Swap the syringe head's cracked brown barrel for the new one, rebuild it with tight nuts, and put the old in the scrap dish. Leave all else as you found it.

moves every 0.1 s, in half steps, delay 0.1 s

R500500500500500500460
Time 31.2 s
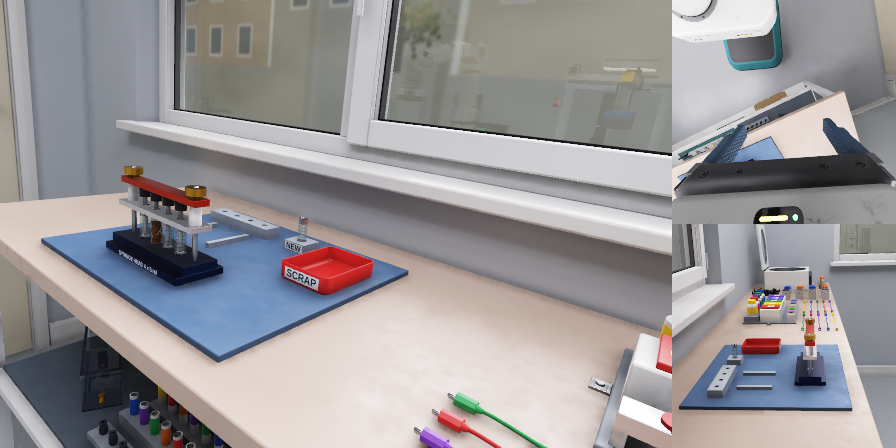C515 R333507428500600499449501586110e297425346

R512500484500506500460
R530502459500514500460
R551504433500524500460
R562504419500530500460
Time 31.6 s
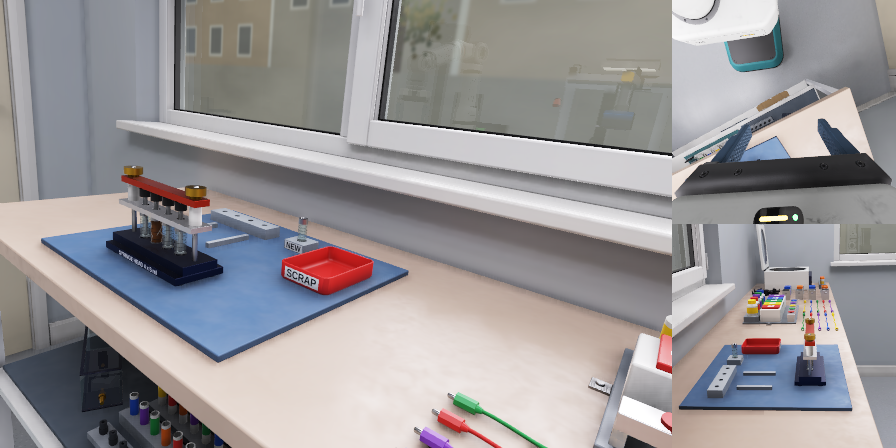C515 R337508423500600499454501589090e297424344

R568506411500534500460
R570506407500534500465
R571506405500534500500
R572506408499534497500
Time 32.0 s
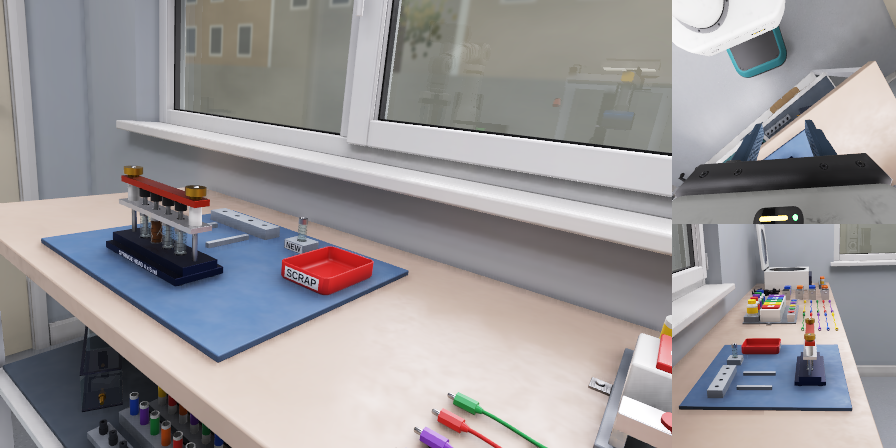C515 R350509405499600500476500597054e293425338

R572506408499534497500
R573506406498534499500
R573504406498534499500
R573504406498534499500
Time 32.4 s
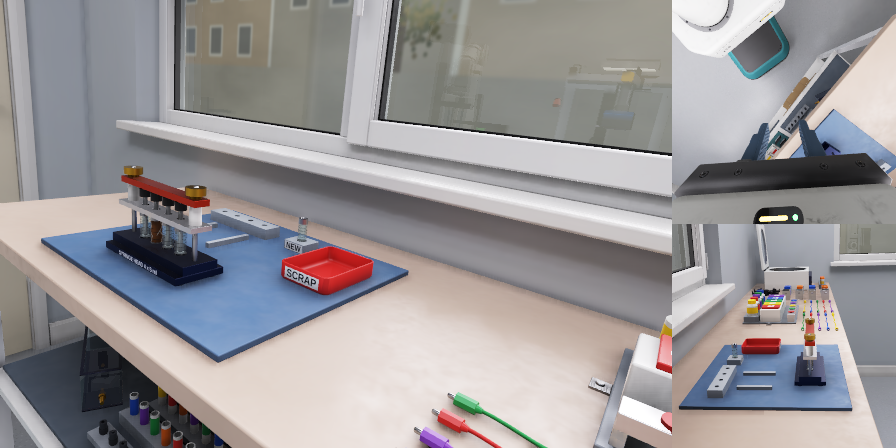C515 R365510387499600500499500600042e290425337

R571506405498534499500
R573506406498534499500
R573506406498532499500
R573506406499532497500
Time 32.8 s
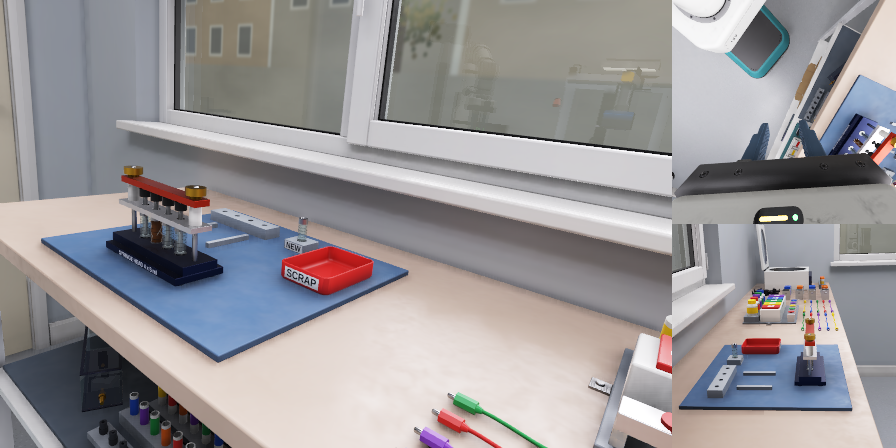C515 R379511369499600501522500598042e293424340

R567506414499530497500
R556504427498528499500
R538502452498518499500
R517500477498508499500
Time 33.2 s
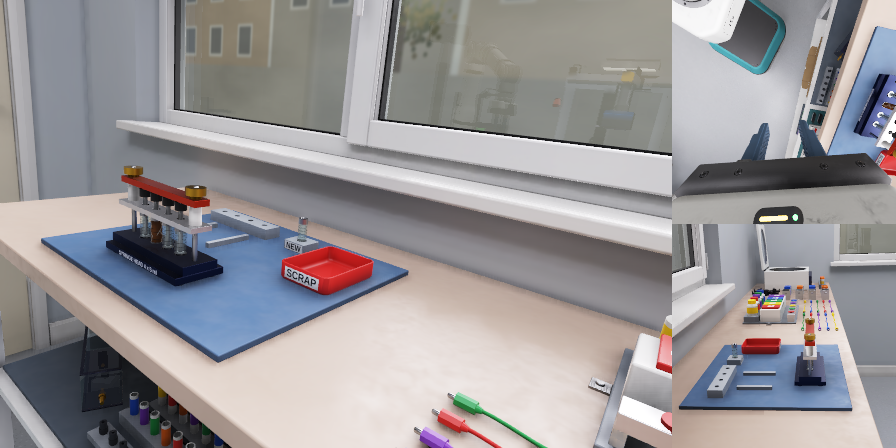C515 R391512353499600501541500591042e302425342

R504500495
hold
hold
B501500501
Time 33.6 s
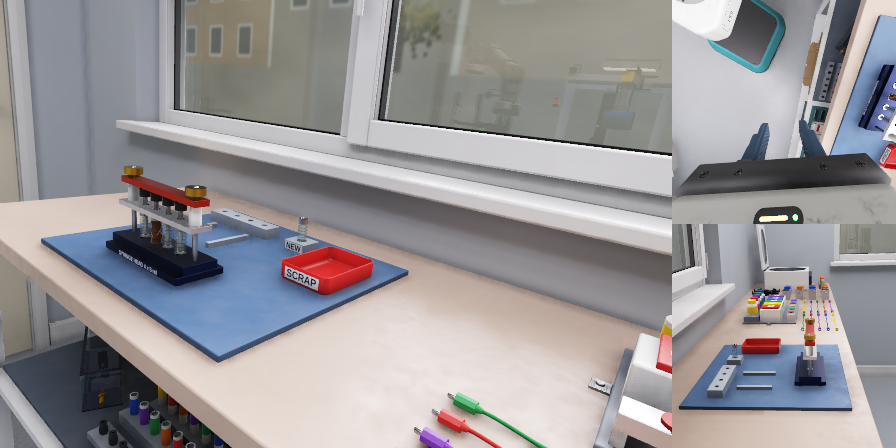C515 R392512351500600500542500591042e304425342

B506500506
B514500516
B524501529
B534501543
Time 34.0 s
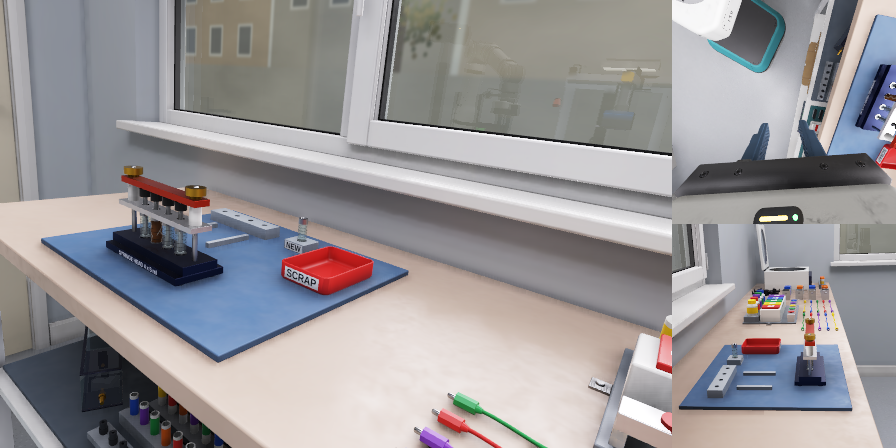C515 R395512354500600500541500591042e306425343

R501500503 B542502556
B548503566
B552503574
B554505577
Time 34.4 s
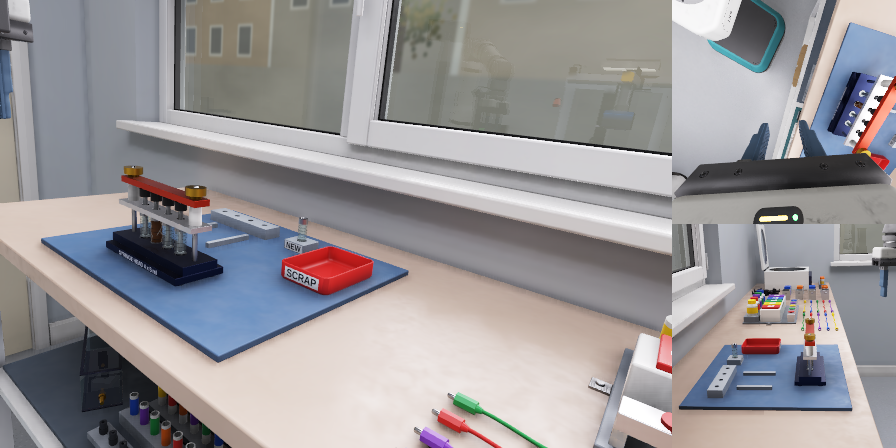C515 R406512376500600500531500595042e317425354

R499500502 B553505577
B550505574
B544507566
B536508554
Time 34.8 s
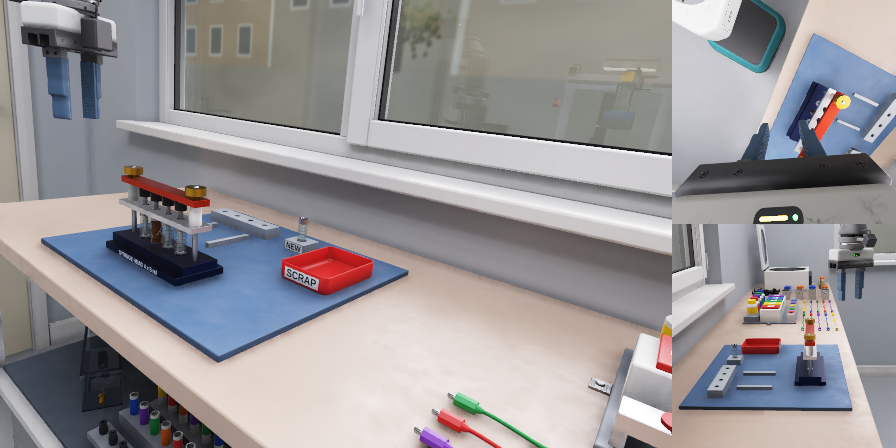C515 R415512406500600500515500599042e332425370

B527508539
B517510515
R502500496 B507511498
hold
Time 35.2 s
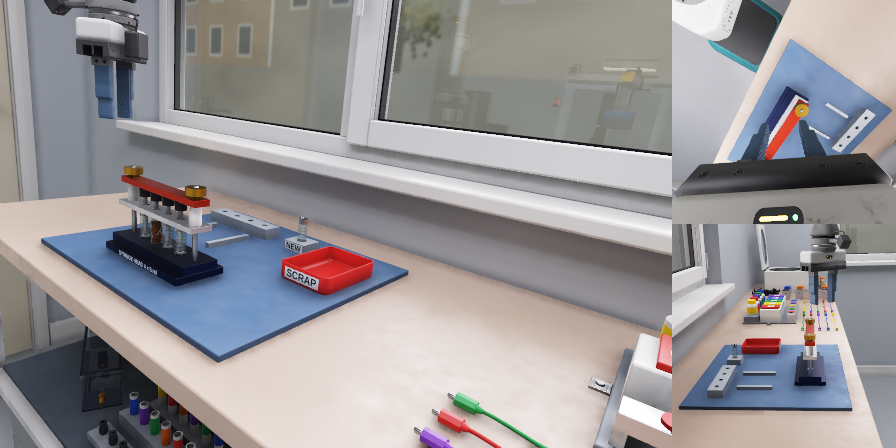C515 R417512424500600500504500600042e339425381

hold
hold
hold
R500506504500526500500 B500500500
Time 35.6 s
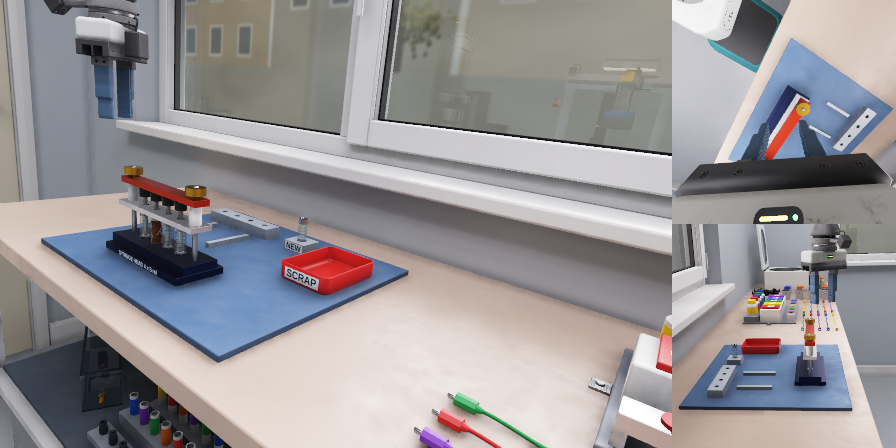C515 R418512423500600500505500600042e339425381

R500514509500556500500
R502522514500582500500
R504526515502596501500
R501526516502602501500
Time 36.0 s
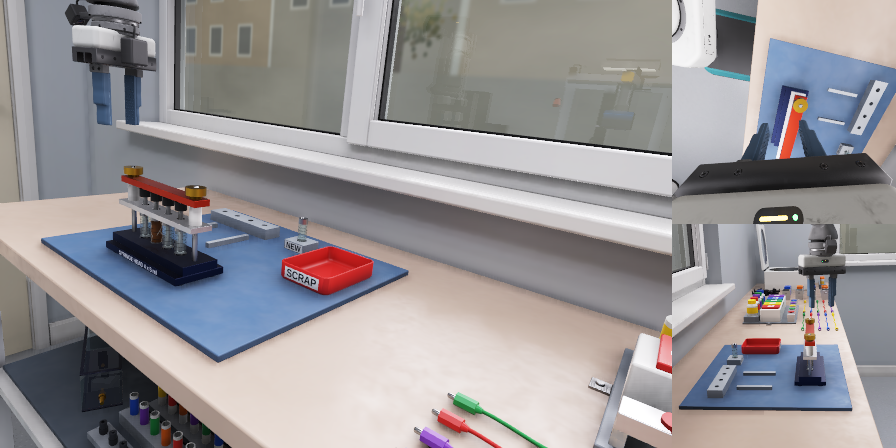C515 R418515425500600500544500590042e341425382

R501528516502604501500
R501528516500604500500
R502528514500604500500
R501526516500604500500
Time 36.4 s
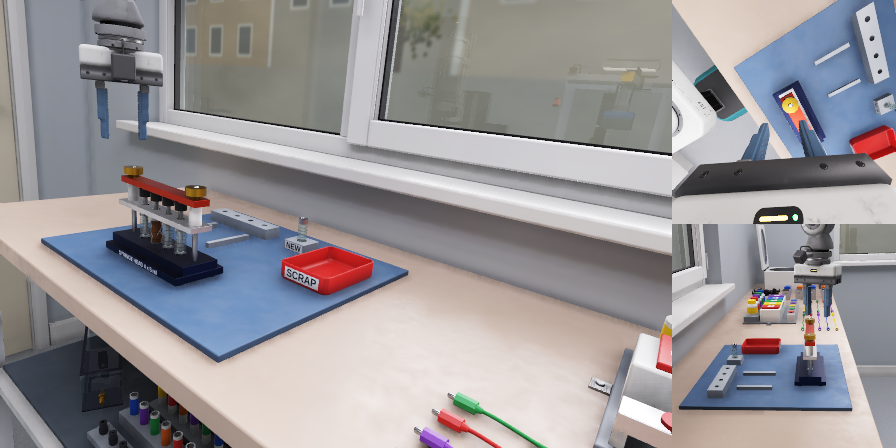C515 R418521428500600500592500539042e344425384

R501526516502604501500
R503526517502604501500
R501526516502602501500
R502522514500588500500
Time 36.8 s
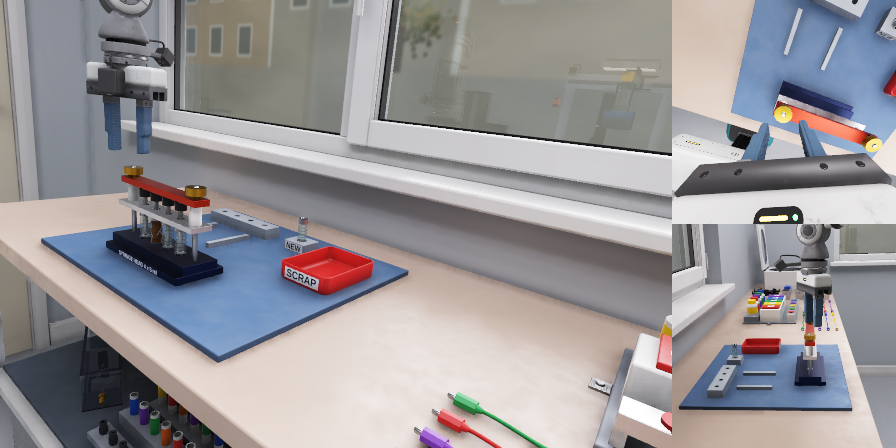C515 R419526431500600500595500469042e347426387

R499518511500568500500
R500510504500540500500
hold
hold
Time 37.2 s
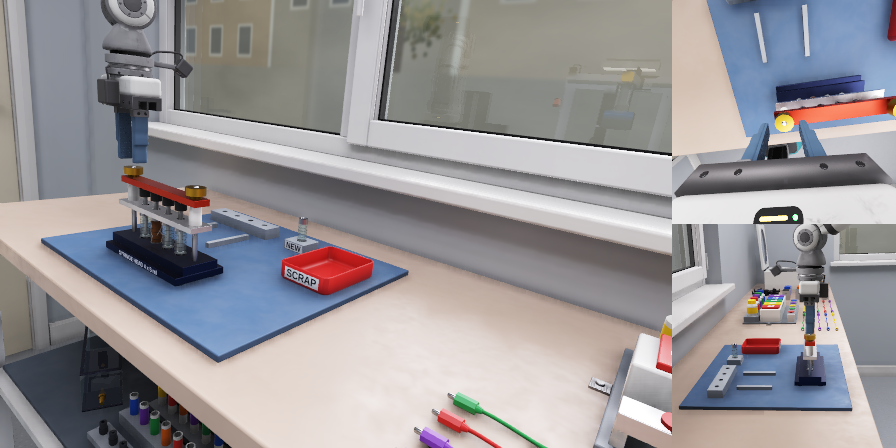C515 R419529433500600500575500434042e349427389

hold
hold
R502520501
R504536502
R504536502
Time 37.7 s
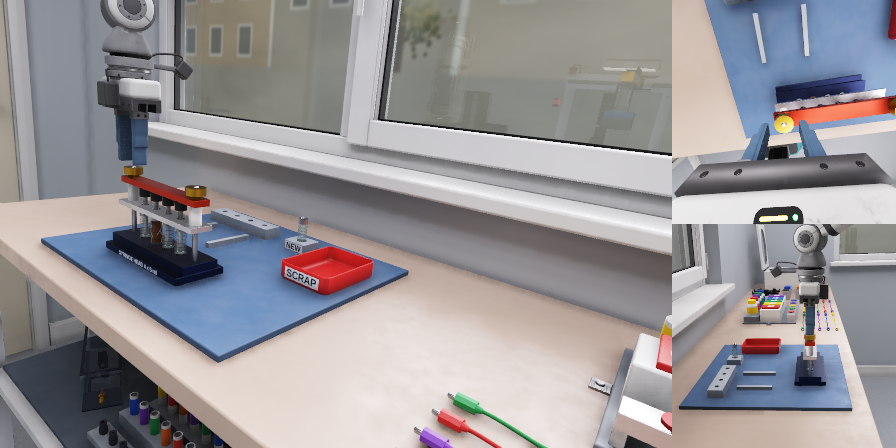C515 R419532433500600500575500434042e350427389

R502518501
hold
hold
R500500500500500500460
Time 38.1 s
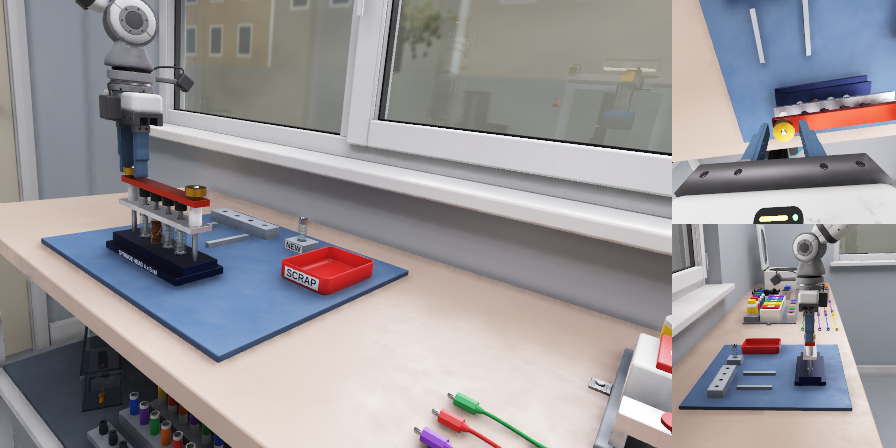C515 R419535433500600500575500434042e352427390

R500500500500500500460
R500500500500500500460
hold
hold
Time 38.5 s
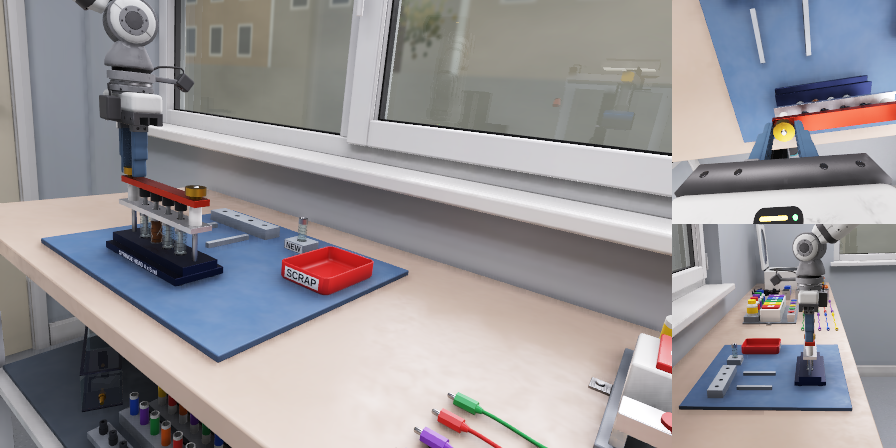C515 R419535433500600500575500434029e352427390

hold
R500498500500456500500
R500498500500410500500
R500498500500382500500
R500498500501380498500
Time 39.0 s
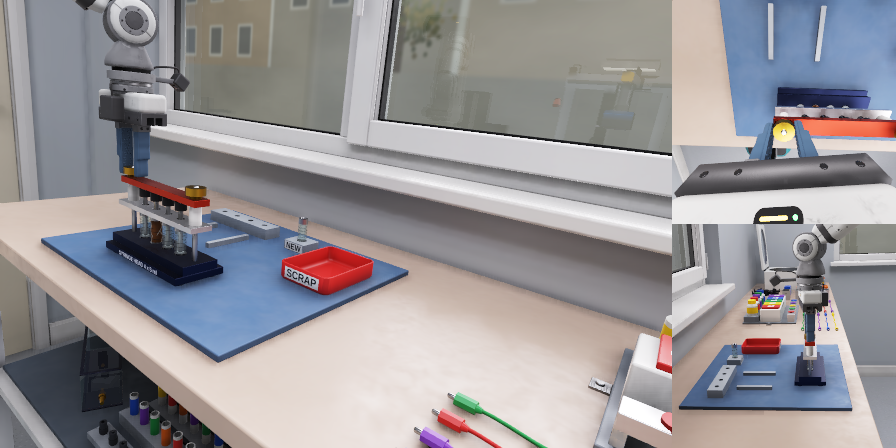C515 R419535433500600500590500457029e352427390

R500498500499380497500
R500498500499382497500
R500498500499382497500
R500498500501380498500
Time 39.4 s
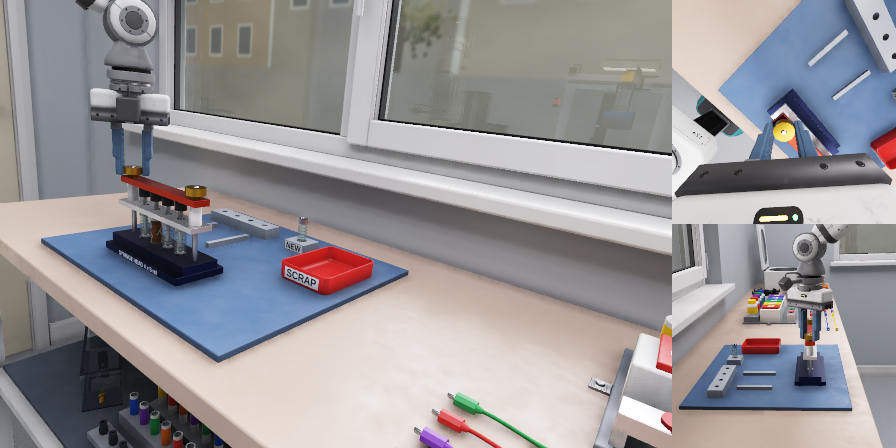C515 R419535433500600500593500537029e352427390

R502498501501380498500
R502498501501380498500
R502498501501380498500
R502498501501380498500
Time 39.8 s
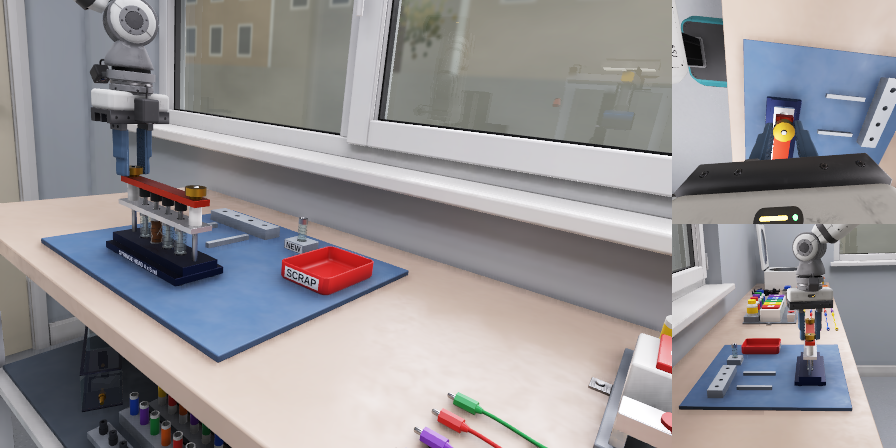C515 R419535433499600500536500593029e352427390

R502498501501382498500
R502498501501382498500
R502498501501380498500
R502498501501380498500
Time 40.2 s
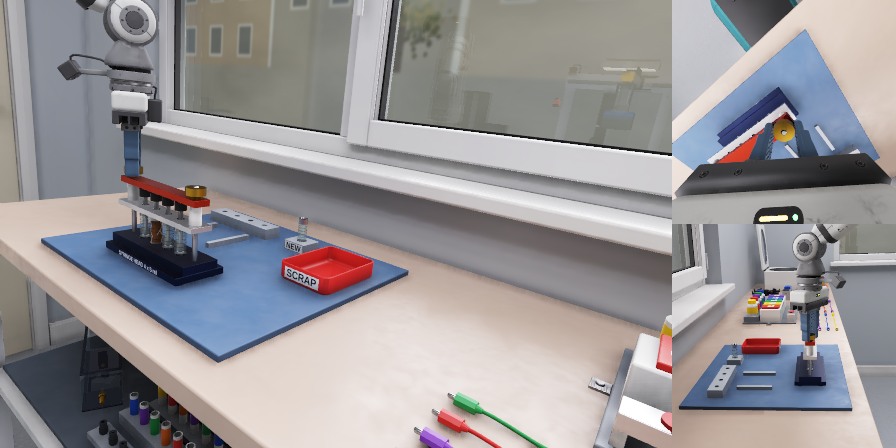C515 R419535433499600500457500590029e352427390

R502498501501382498500
R502498501501382498500
R502498501501380498500
R502498501501380498500
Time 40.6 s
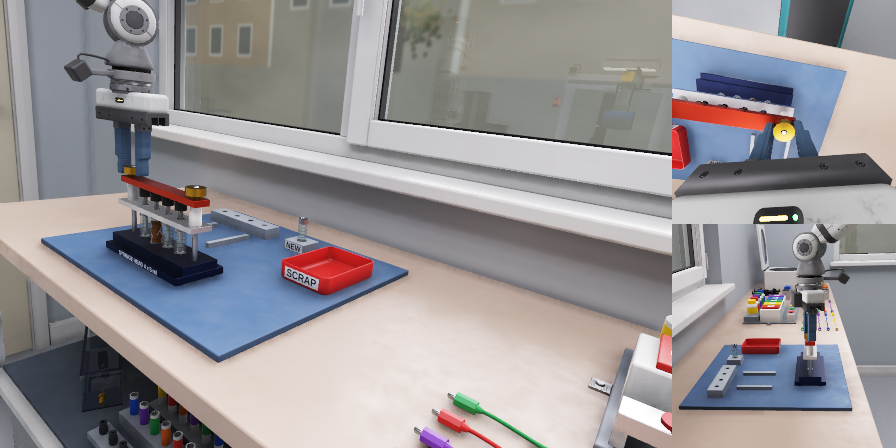C515 R419535433499600500405499530029e352427390

R502498501501380498500
R502498501501382498500
R502498501501382498500
R500498500501380498500
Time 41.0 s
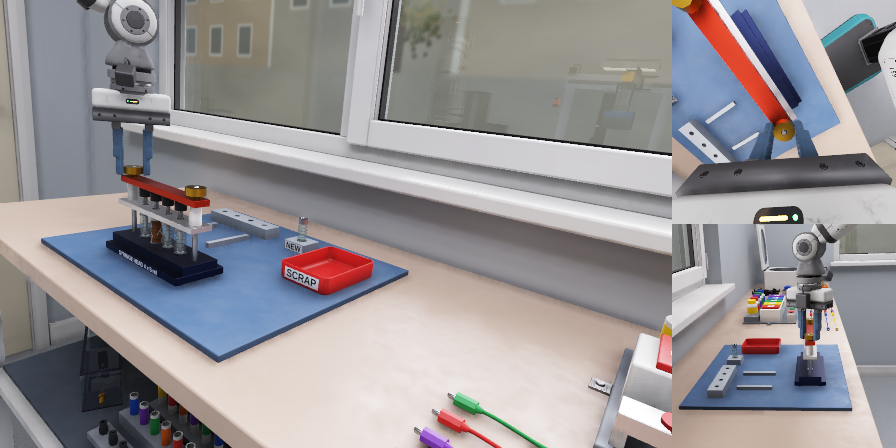C515 R419535433499600500413499451029e353428390

R500498500501380498500
R500498500501380498500
R500498500501382498500
R500498500501388498500
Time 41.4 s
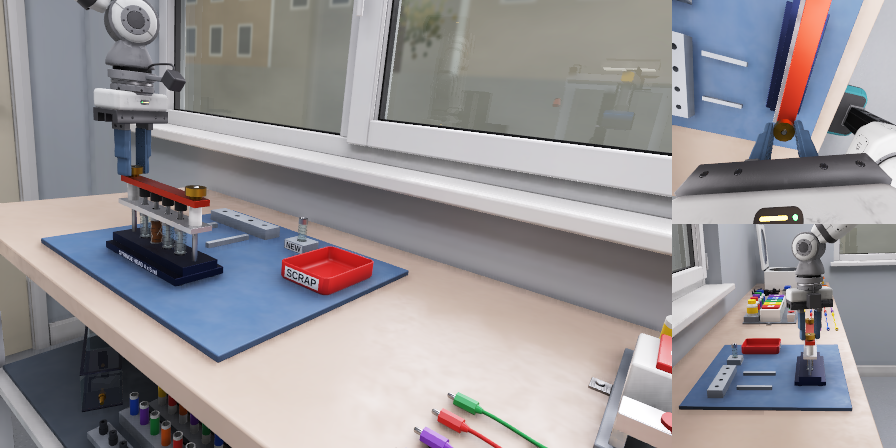C515 R419535433499600499477499403029e353428391

R500498500503426499500
R500498500503468499500
hold
hold
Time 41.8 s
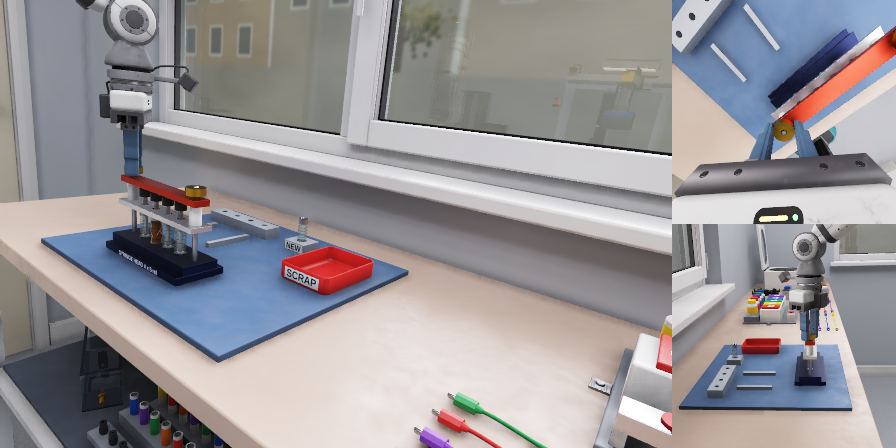C515 R419535433500600500529500404029e352427390

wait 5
R500498500500500500510
R500498500500500500507
hold
hold
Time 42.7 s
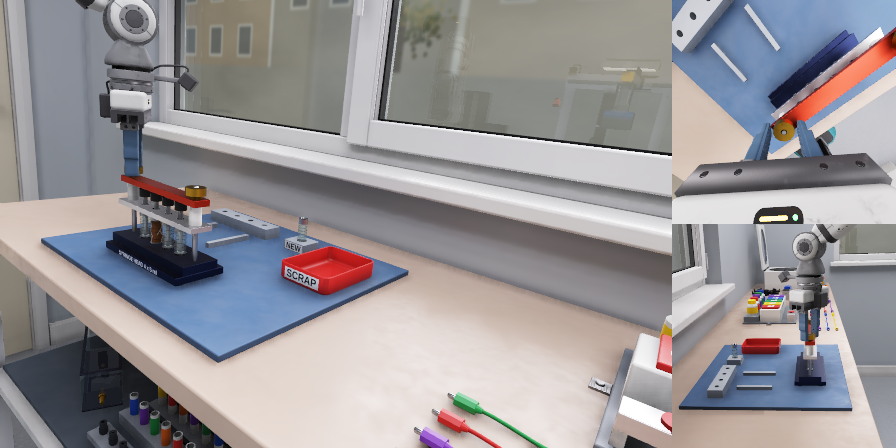C515 R419535433500600500530500404039e352427390

R500500500502524501500
R500500500502568501500
R500498500500604500500
R500498500500618500500
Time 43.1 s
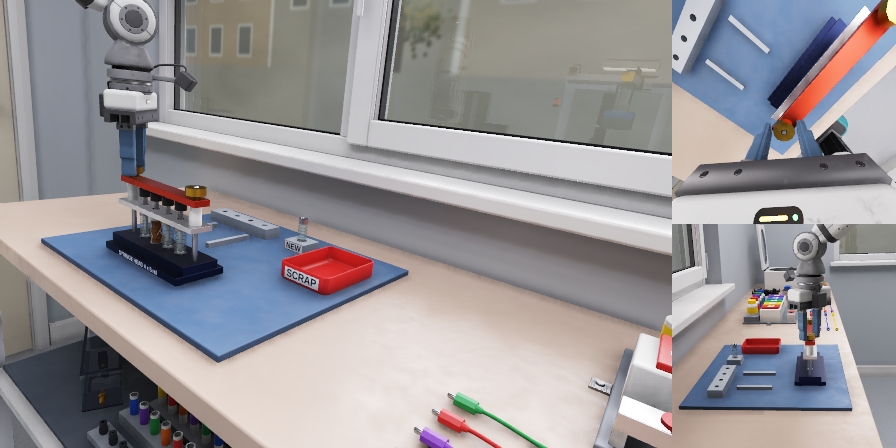C515 R419535433500600500501500400036e352427390

R500500500500618500500
R500500500502618501500
R500500500501618503500
R498500499501620503500
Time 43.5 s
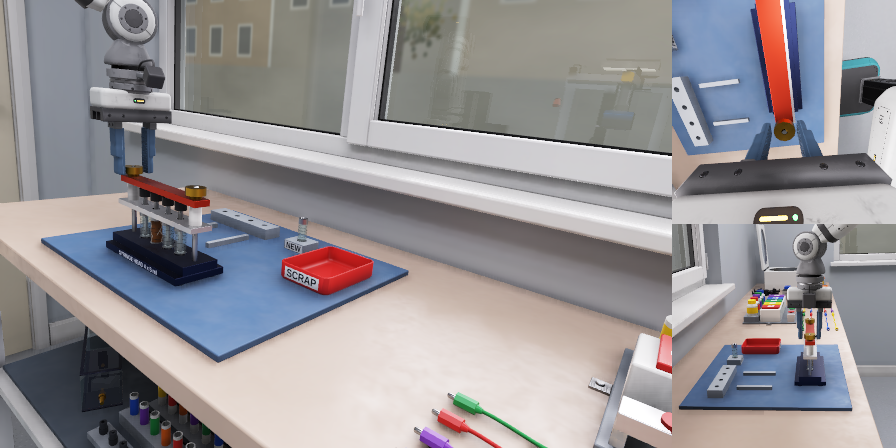C515 R419535433500600500428500431036e352427390

R500500500500620500500
R500500500500620500500
R500500500500618500500
R500500500501618503500
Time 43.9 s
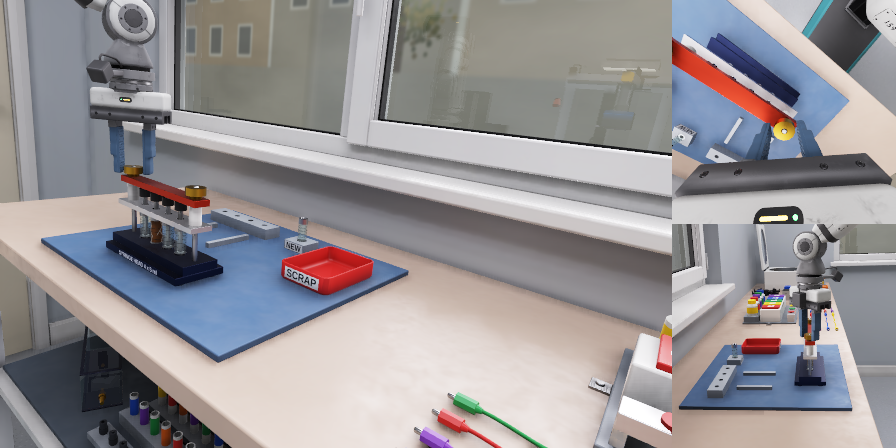C515 R419535433500600500400500506036e352427390

R500500500502620501500
R500498500502620501500
R498498499500618500500
R500500500499618502500
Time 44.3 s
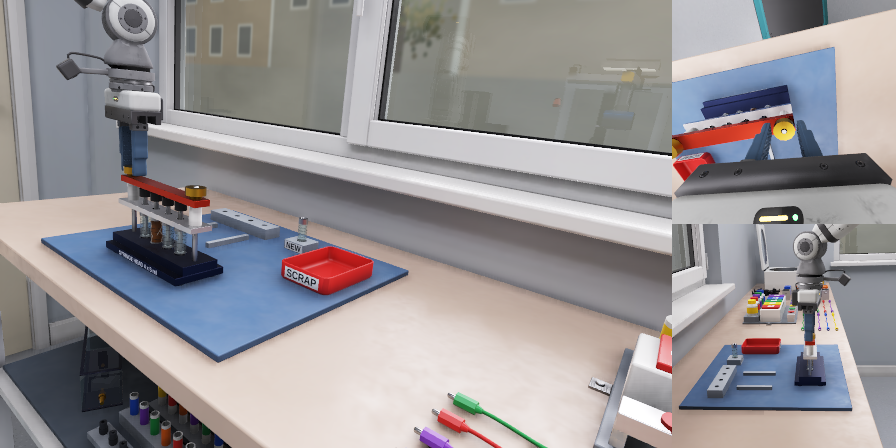C515 R419535433500600500436500577036e352427390

R500500500501620503500
R500500500502620501500
R500498500500620500500
R500500500500618500500
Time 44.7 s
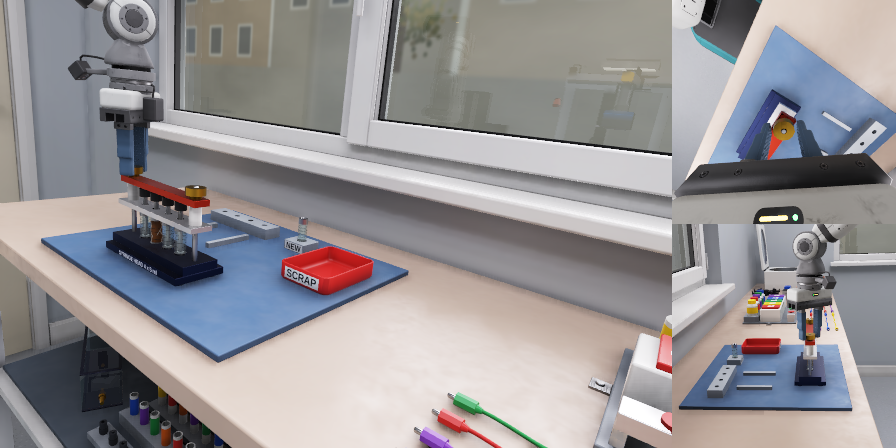C515 R419535433500600500513500599036e352427390

R500500500502618501500
R500500500502618501500
R500498500502620501500
R500500500500620500500
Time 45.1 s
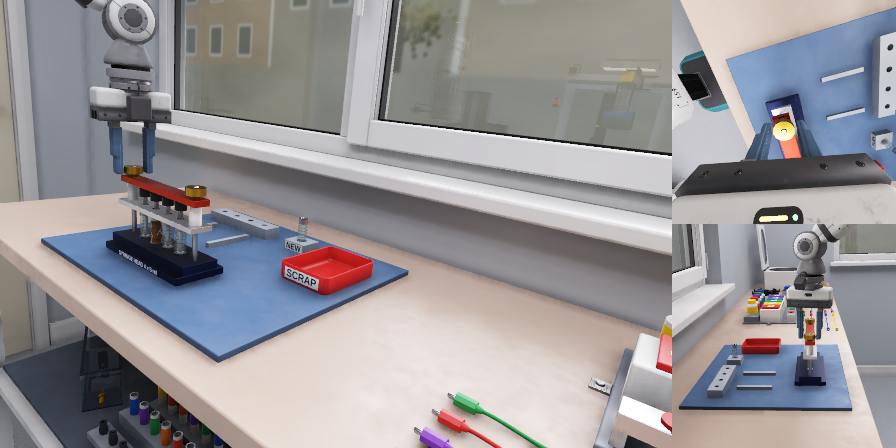C515 R419535433500600500581500559036e352427390

R500500500500620500500
R498500499500618500500
R500500500502618501500
R500500500502618501500
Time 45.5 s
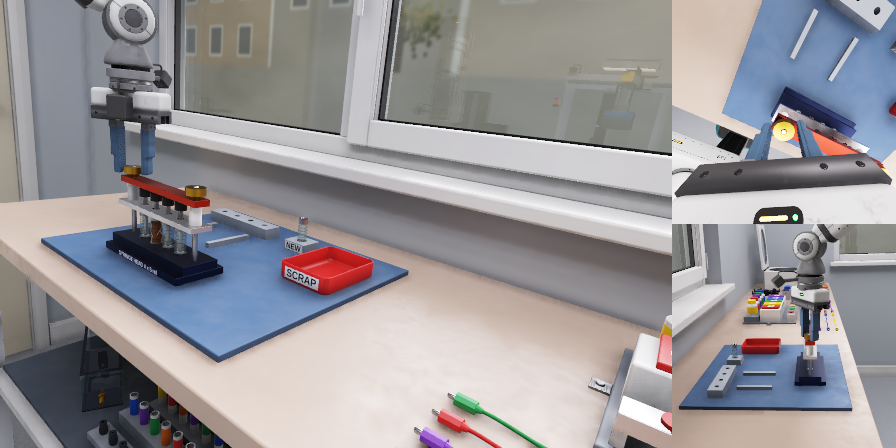C515 R419535433500600500598500481036e352427390

R500500500502596501500
R500500500500552500500
hold
hold
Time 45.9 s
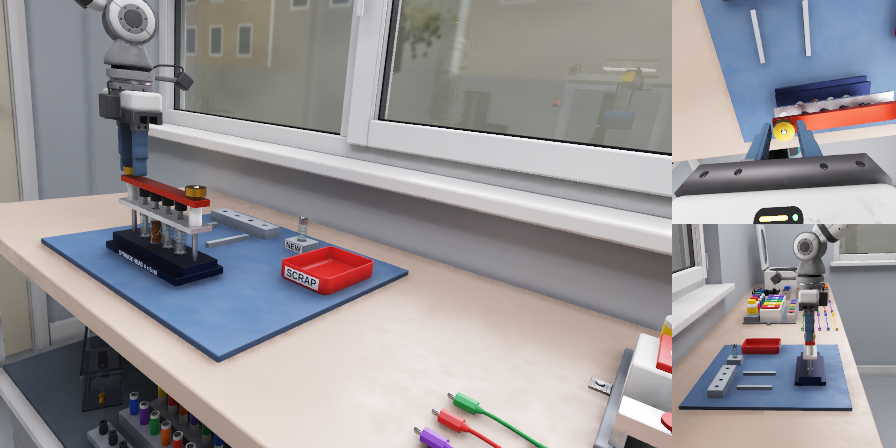C515 R419535433500600500574500433036e352427390

R500498500500500500464
hold
hold
hold
hold
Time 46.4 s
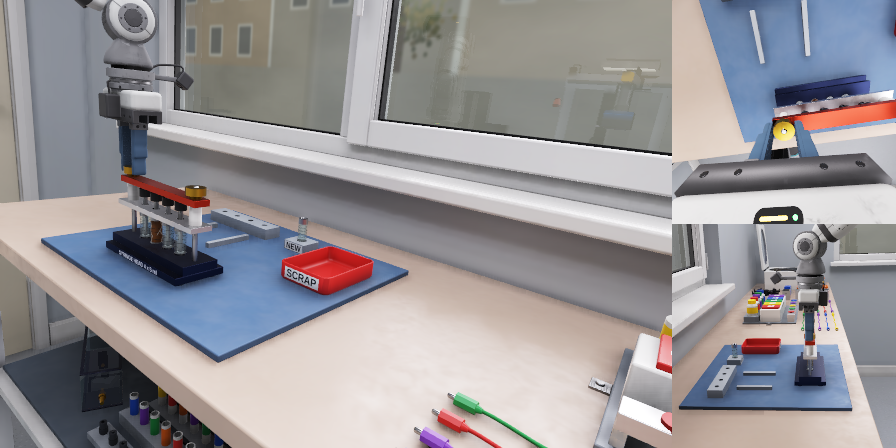C515 R419535433500600500574500433029e352427390

hold
R500500500500474500500
R500500500500430500500
R500500500500396500500
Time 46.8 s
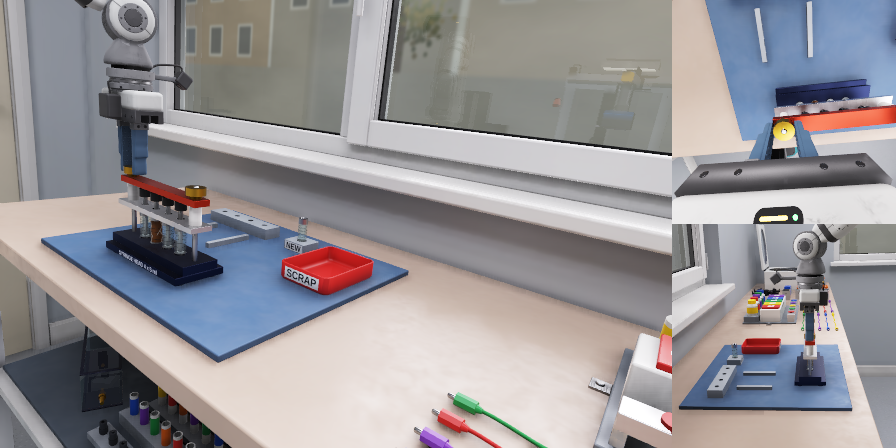C515 R419535433500600500581500442029e352427390

R500500500498384499500
R501500498498382499500
R501500498498380499500
R501500498499380497500
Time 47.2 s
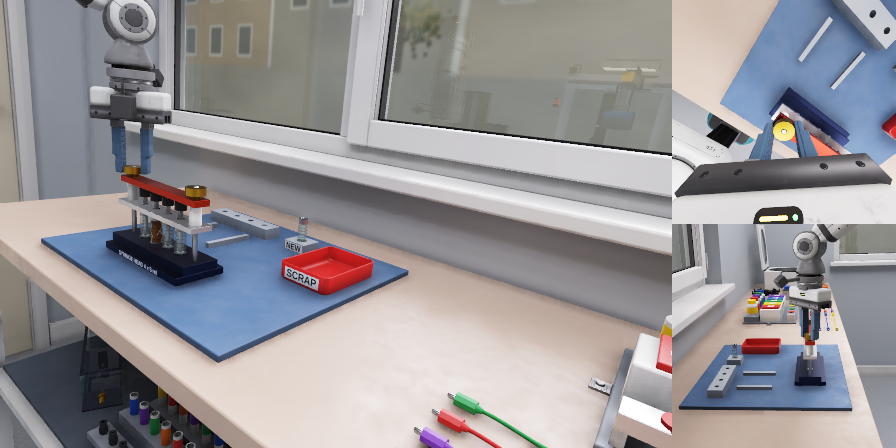C515 R419534433500600500599500517029e352427390

R501500498499380497500
R501500498499382497500
R501500498501382498500
R503500499501380498500
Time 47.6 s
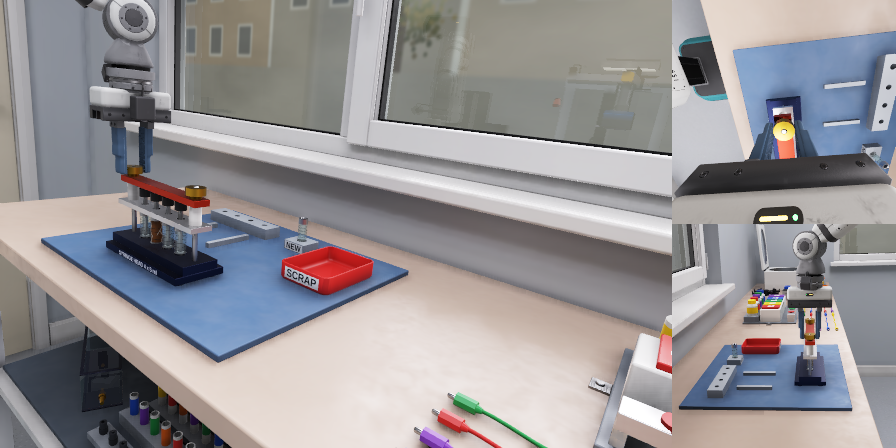C515 R419534433500600500555500584029e352427390

R502500501499380497500
R502500501499380497500
R502500501501380498500
R502500501500380500500
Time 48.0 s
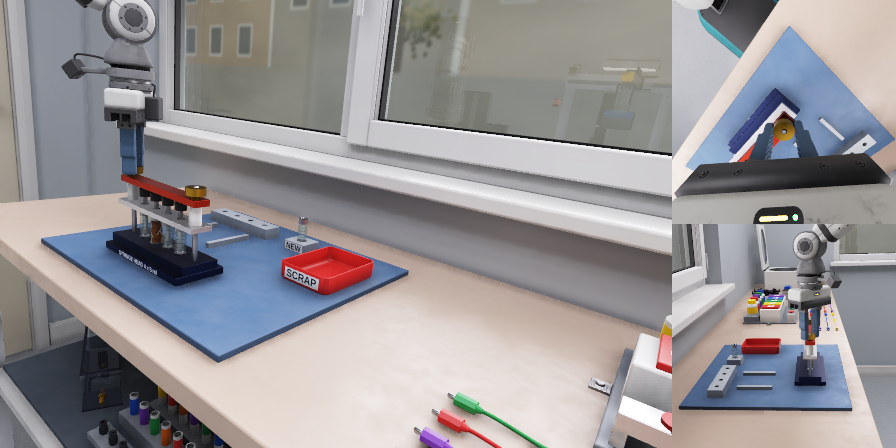C515 R419534433500600500476500597029e352427390

R502500501499382497500
R502500501499382497500
R502500501499380497500
R502500501498380499500
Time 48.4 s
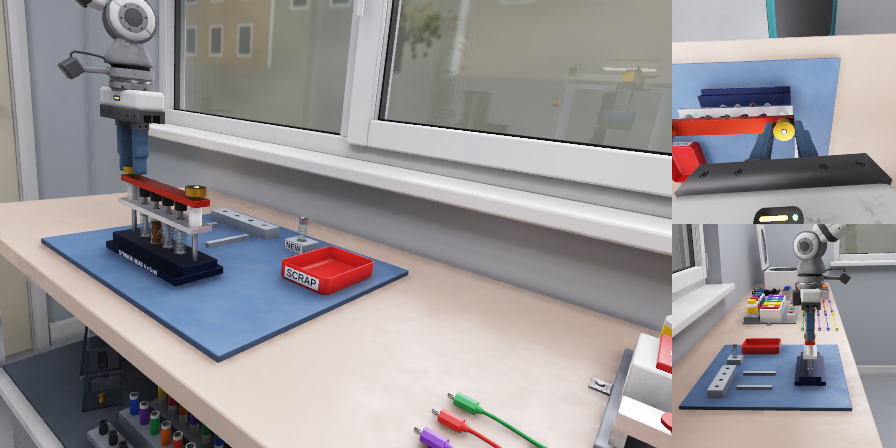C515 R419534433500600500413500549029e352427390

R502500501499380497500
R502500501499380497500
R502500501499380497500
R500500500501382498500
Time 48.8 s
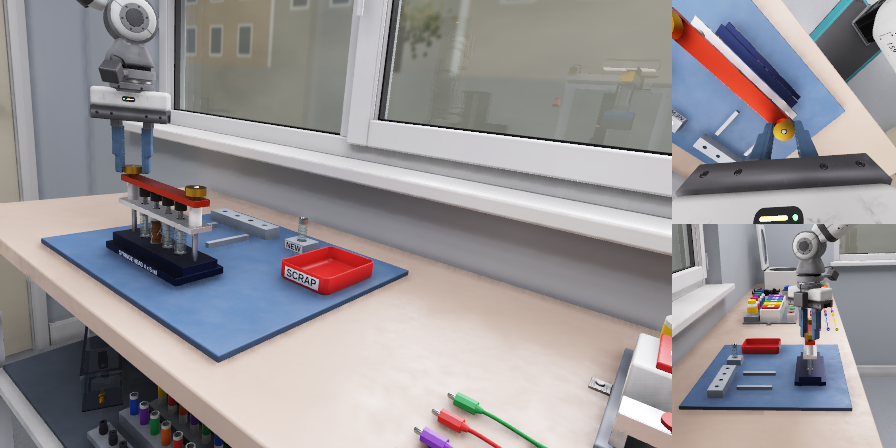C515 R419534433499600500405499469029e352427390

R500500500501382498500
R500500500501382498500
R500500500501380498500
R500500500501380498500
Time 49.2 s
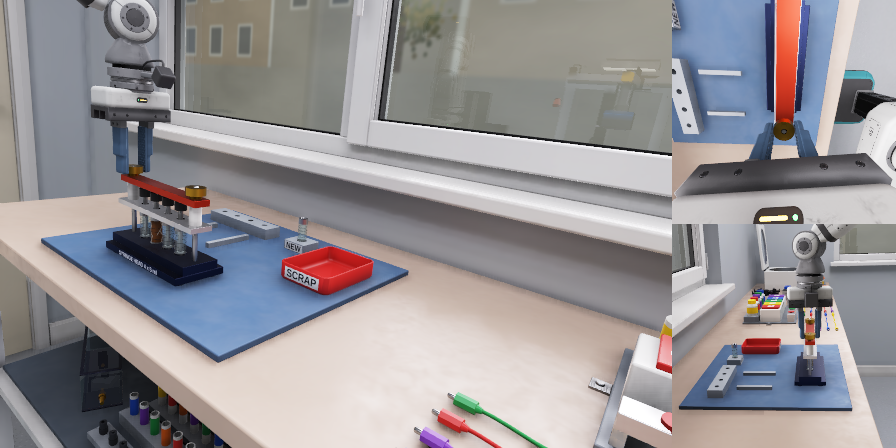C515 R419534433499600500457499410029e352427390

R500500500501380498500
R500500500501406498500
R500500500501448498500
hold
